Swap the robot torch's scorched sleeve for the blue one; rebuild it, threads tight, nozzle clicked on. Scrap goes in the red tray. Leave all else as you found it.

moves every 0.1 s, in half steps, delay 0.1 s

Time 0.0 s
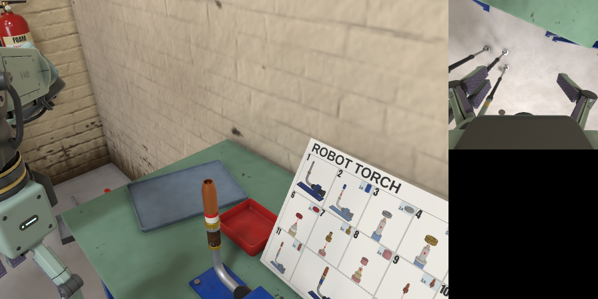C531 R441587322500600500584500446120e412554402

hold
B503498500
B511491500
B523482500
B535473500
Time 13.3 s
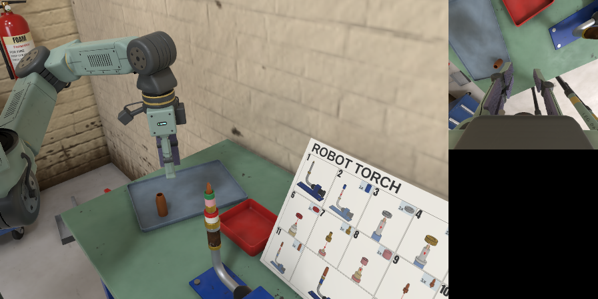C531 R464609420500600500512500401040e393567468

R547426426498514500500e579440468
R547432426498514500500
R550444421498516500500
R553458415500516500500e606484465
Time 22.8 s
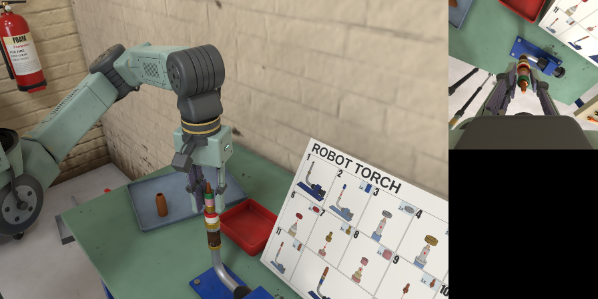C531 R485610387500600500581500441026e434571458

R500500500500612500500e502504500
R500500500500612500500e502504500
R500500500500612500500e504506499
R500500500500612500500e500500500
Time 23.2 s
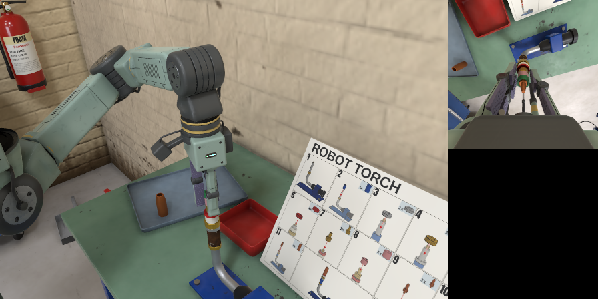C531 R485610387500600500514500401026e434571458

R500500500500612500500e506510499
R500500500500606500483
R500500500500572500500
R500500500500534500500
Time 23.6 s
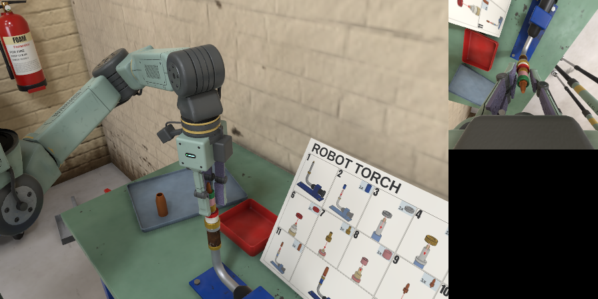C531 R485610387500600499442499419025e436576459

hold
R500500500502490500500
R500500500502452500500
R500500500500412500500
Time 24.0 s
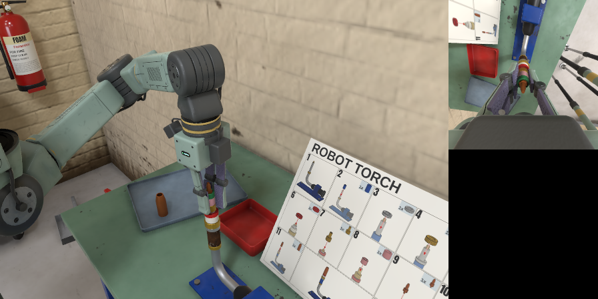C531 R485610387500600500441500420018e436574458

R500500500500392500500e467446499
R500500500500386500500
R500500502500386500500
R500500502500388500500e485474495
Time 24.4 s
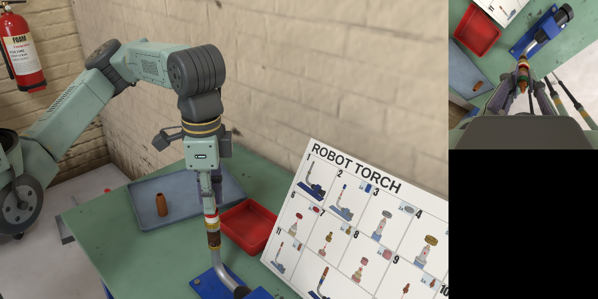C531 R485610387500600500512500401017e430563457

R500500502500386500500e498496500
R500500502500388500500e500498498
R498500500500388500500e500500500
R498500502500386500500e504508501
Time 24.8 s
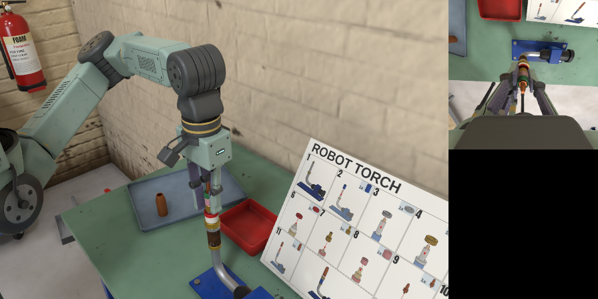C531 R485609387500600500580500439017e429562457

R498500502500386500500e500502500
R498500502500388500500e500502500
R498500500500388500500e498496500
R498500500500388500500e500498500
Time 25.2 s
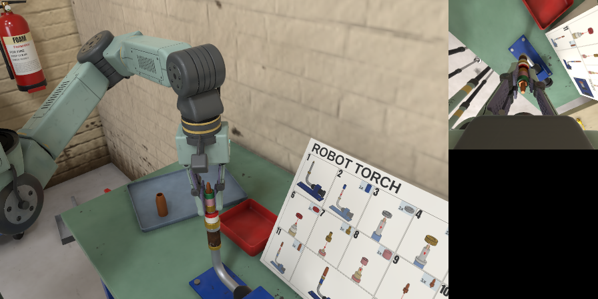C531 R485609387500600500599500517017e429562457

R498500500500388500500e500500500
R498500500500388500500e500502500
R498500500500386500500e502504502
R498500500500386500500e502504502
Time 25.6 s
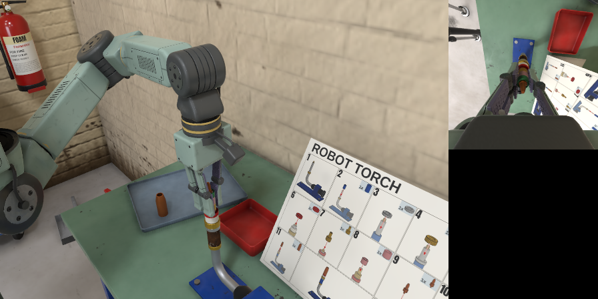C531 R485609387500600500556500583017e430562457

R498500500500388500500e496496501
R498500500500386500500e498498500
R498500500500388500500e498496500
R498500500500388500500e500500500
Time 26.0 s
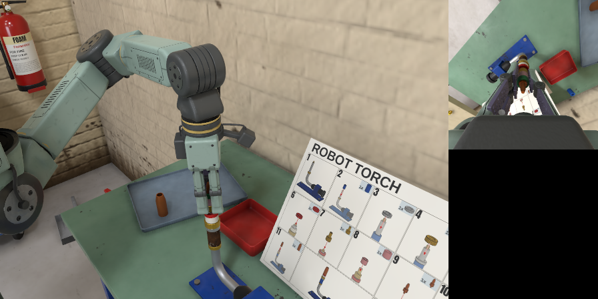C531 R485609387500600500480500598017e429562457

R498500500500388500500e503508503
R500500500500388500500e502504500
R500500500500386500500e500500500
R500500500500386500500e500500500
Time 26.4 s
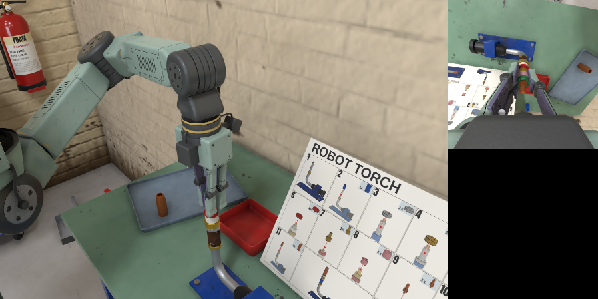C531 R485609387500600500415500553017e429562457

R500500500500390500500e494492499
R500500500500394500500
R500500500500432500500e485474495
R500500500500472500500
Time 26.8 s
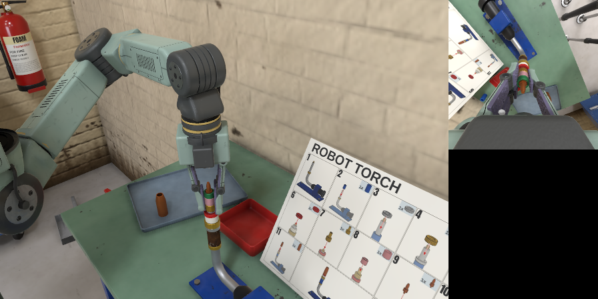C531 R485609387500600500402500481017e427558456

hold
hold
R500500500500500500515
R500500500500500500509
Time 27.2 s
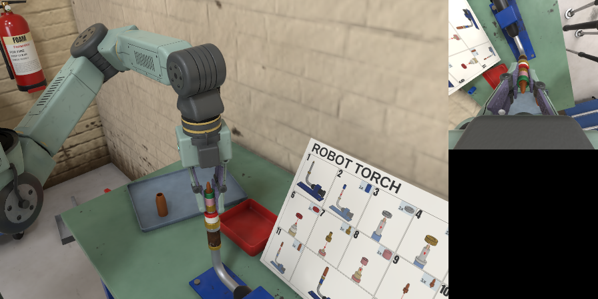C531 R485609387500600500403500476017e427558456

hold
hold
R500500500500508500500
R500500500500544500500
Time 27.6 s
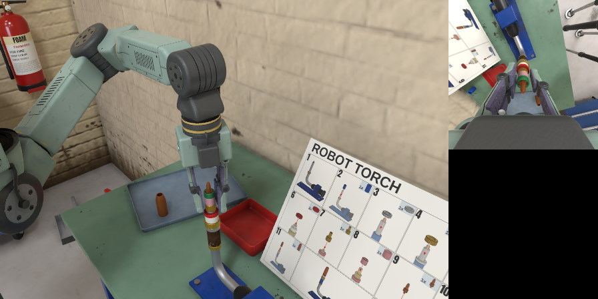C531 R485609387500600500403500476026e427558456

R500500500500584500500e524546511
R500500500500608500500
R500502500500612500500
R500500500500612500500e520534504
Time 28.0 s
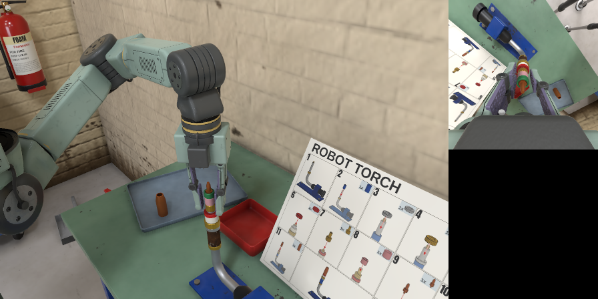C531 R485609387500600500406500535026e433568458

R500500498500614500500e514524503
R500500500500612500500e502502500
R500502500500612500500e500500500
R500500500500612500500e498496500
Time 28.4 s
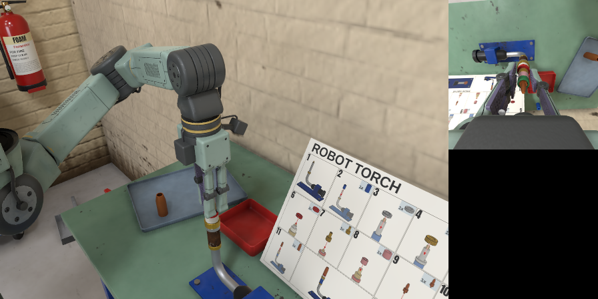C531 R485609387500600500469500595026e434571458

R500500500500614500500e498496500
R500500500500610500500e500502502
R500500500500614500500e498496500
R500500500500614500500e500500500
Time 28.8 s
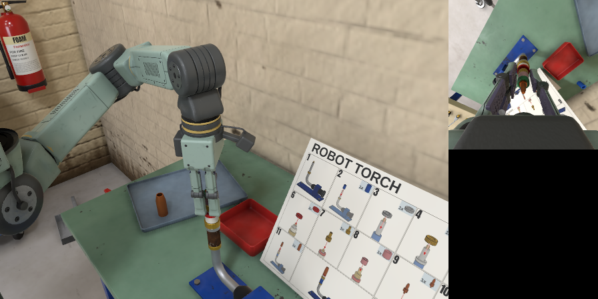C531 R485609387500600500538500592026e434570458

R500500500500612500500e498500502
R500500500500612500500e498500502
R500500500500614500500e500502502
R500500500500612500500e498496502
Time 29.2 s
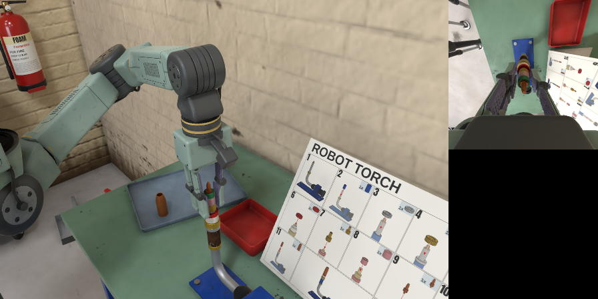C531 R485609387500600500593500537026e434570458

R500500500500612500500e504508501
R500500500500614500500e502504500
R502500500500614500500e502504500
R500500500500614500500e500498500
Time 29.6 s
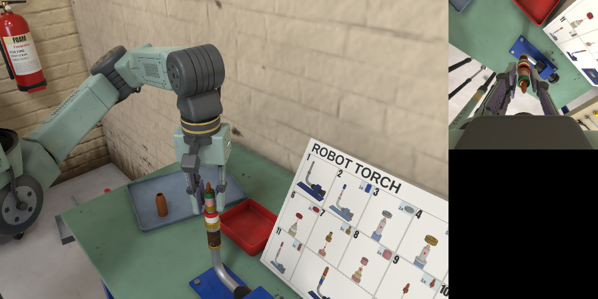C531 R485609387500600500591500458026e434571458

R500500500500612500500e498498500
R500500500500610500500e500504502
R500500500500614500500e498498500
R500500500500614500500e500500500
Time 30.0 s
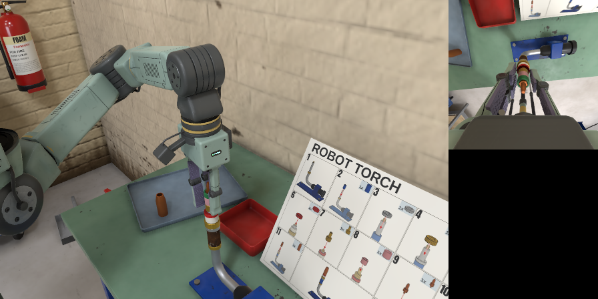C531 R485609387500600500534500406026e434571458

R500500500500612500500e500498500
R500500500500614500500
R500500500500608500483e520534500
R500502500500572500500
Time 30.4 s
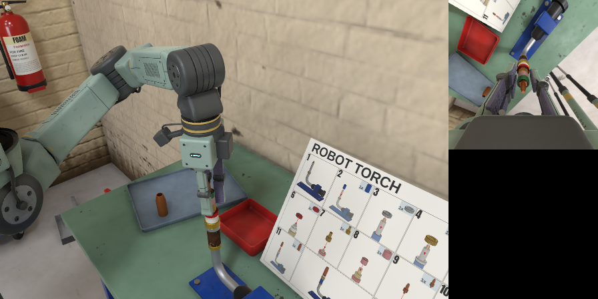C531 R485609387500600500448500414026e436575459

R500500500502534500500
hold
R500500500500492500500
R500500500500452500500
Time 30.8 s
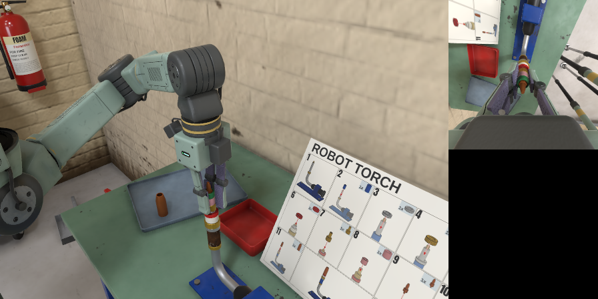C531 R485609387500600500436500423018e437576458

R500500500500412500500
R500500500500392500500
R500500502500386500500e467442493
R500500502500386500500
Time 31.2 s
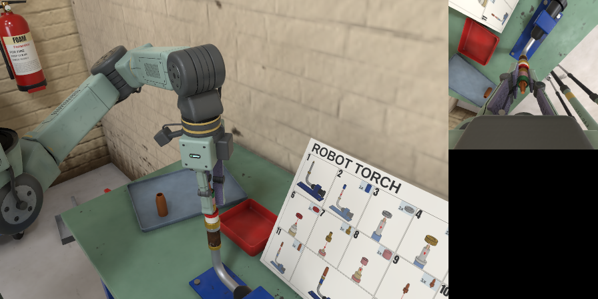C531 R485609387500600500492500400017e432567458

R500500502500386500500e481468494
R500500502500386500500e492488498
R500500500500386500500e498496500
R498500500500386500500e504506501
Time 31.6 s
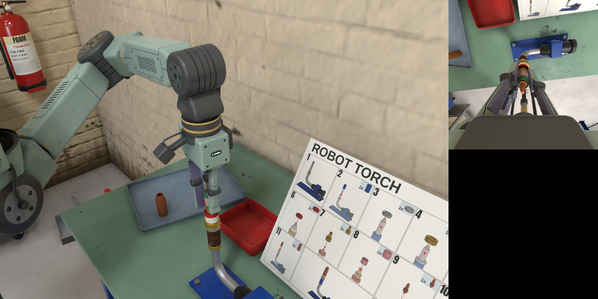C531 R485609387500600500567500426017e429562457

R498500500500390500500e502504500
R498500500500388500500e500500500
R498500500500386500500e500500500
R498500500500388500500e496494499
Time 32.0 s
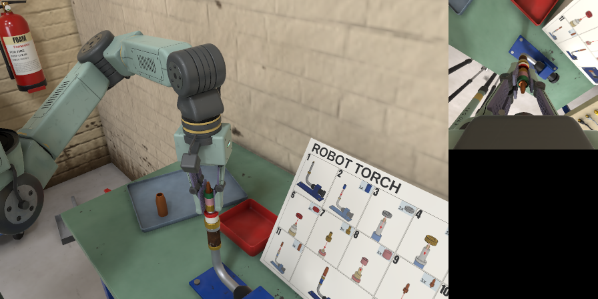C531 R485609387500600500600500496017e430562457

R498500500500388500500e500500500
R498500500500386500500e503508503
R498500500500386500500e500502502
R498500500500386500500e500500500
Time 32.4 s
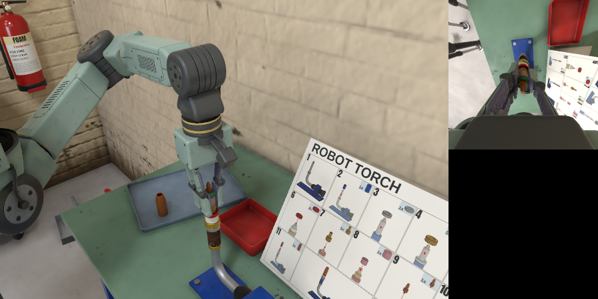C531 R485609387500600500573500569017e430562457

R498500500500386500500e496496499
R498500500500386500500e500500500
R498500500500386500500e503508503
R498500500500386500500e502502500
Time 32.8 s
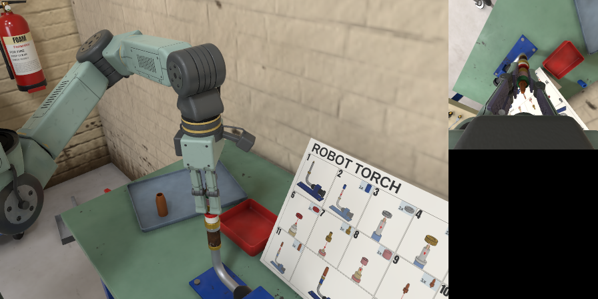C531 R485609387500600500501500600017e429563457

R500500500500386500500e500500500
R500500500500386500500e500500500
R500500500500386500500e496494499
R500500500500388500500e500498500
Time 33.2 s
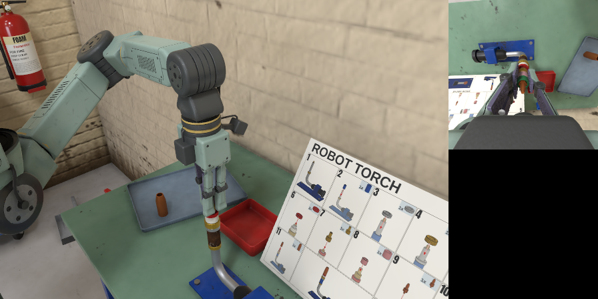C531 R485609387500600500428500570017e429562457

R500500500500386500500e496494499
R500500500500388500500e498498500
R500500500500394500500e491482494
R500500500500432500500
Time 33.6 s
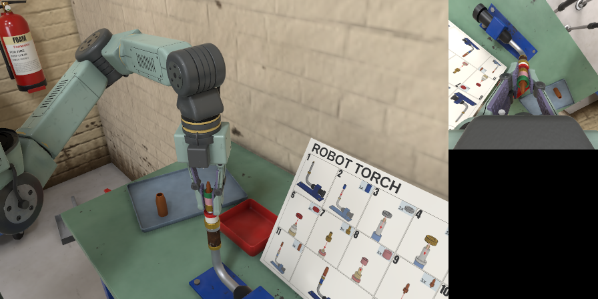C531 R485609387500600500400500497017e428560457

R500500500500472500500
hold
hold
R500500500500500500515
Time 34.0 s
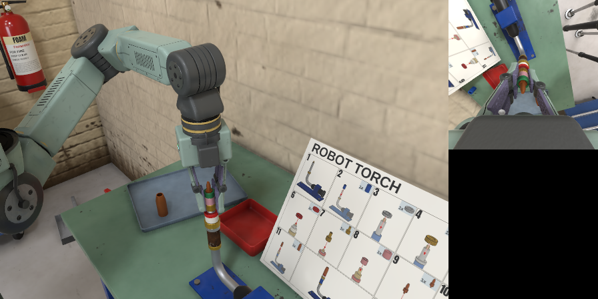C531 R485609387500600500403500476017e427559456

R500500500500500500509
hold
hold
R500500500500508500500
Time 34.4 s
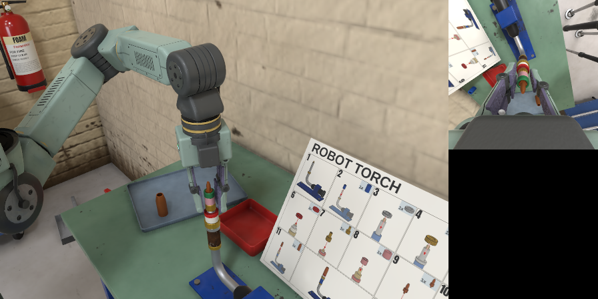C531 R485609387500600500403500476027e427559456

R500500500500544500500
R500500500500582500500e524546511
R500500500500604500500
R500500500500608500500
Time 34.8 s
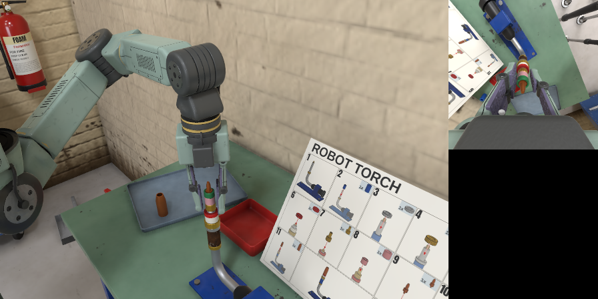C531 R485609387500600500401500514027e431566458

R500500500500612500500e520534504
R500500500500610500500e512520501
R500500500500610500500e502500498
R500500500500610500500e500498500
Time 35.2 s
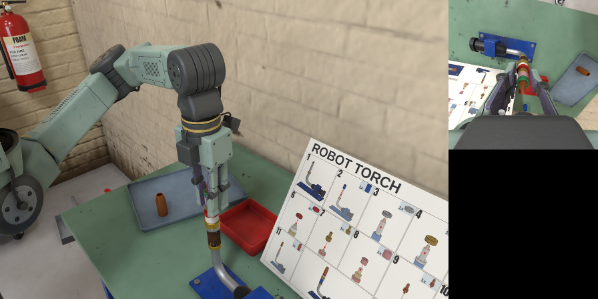C531 R485609387500600500440500580027e434571458

R500500500500608498500e498496500
R500502500500610498500e498498500
R500500500500610500500e502504500
R500500500500610500500e502502498
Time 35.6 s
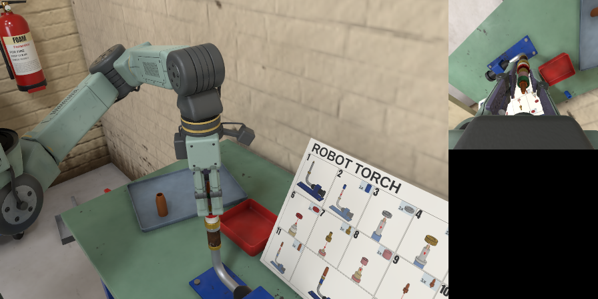C531 R485609387500600500514500599027e434571458

R502500500500608500500e504504499
R500500500500608500500e498496500
R500500500500612500500e500500500
R500500500500608500500e498496500
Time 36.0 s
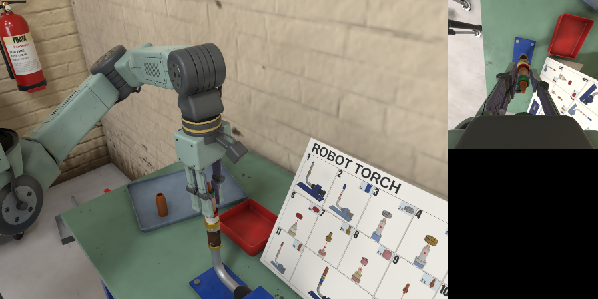C531 R485609387500600500579500561027e434571458

R500500500500610500500e498496500
R500500500500610500500e500502502
R500500500500610500500e502504500
R500500500500608500500e504508501
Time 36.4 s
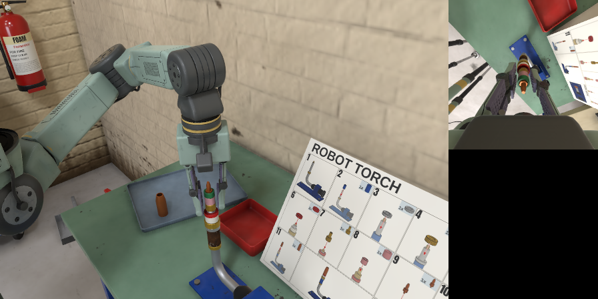C531 R485609387500600500599500487027e434571458

R500500500500610500500e498498502
R500500500500604500483e502504500
R500500500500572500500e500500500
R500500500500534500500
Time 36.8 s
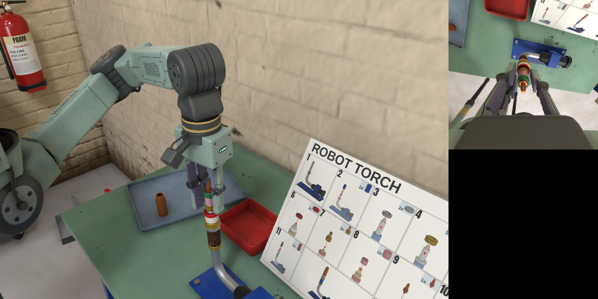C531 R485609387500600500565500424024e434572458

R500500500500508500500e494490501
R500500502500490500500
R498500500500452500500
R498500500500412500500
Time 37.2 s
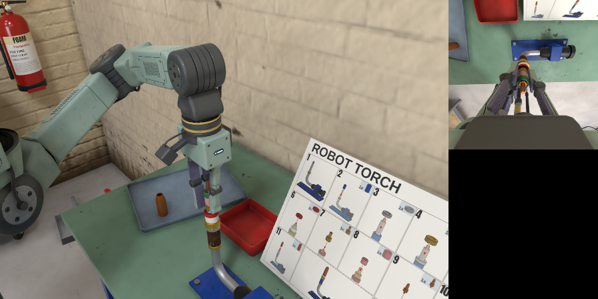C531 R485609387500600500563500422017e433569458

R498500500500388500500
R498500500500386500500e481466492
R498500500500384500500e495490497
R498500500500386502500e505510503
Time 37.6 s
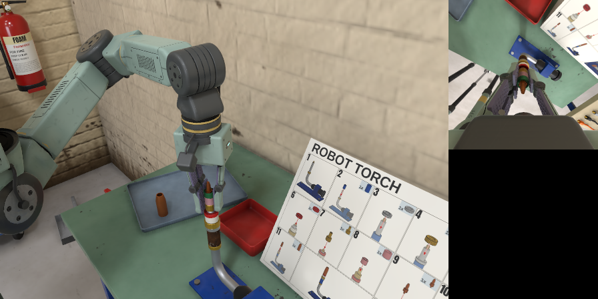C531 R485609387500600500599500487017e429562457

R498500500500384500500e502502500
R498500500500384500500e500498500
R498500500500386502500e500500500
R498500500500386500500e502502500
